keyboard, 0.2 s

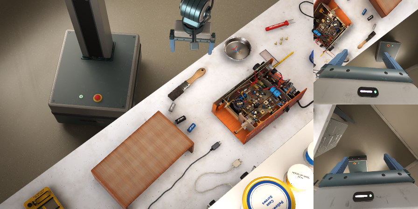R -714 1262 575, 0 100 0, -99 0 10, 110. L 80 1183 794, 0 100 0, -99 0 10, 110. Camera 1474, -2 89 45, 100 3 0

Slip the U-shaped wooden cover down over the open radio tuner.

R> a1 f22 L> f21
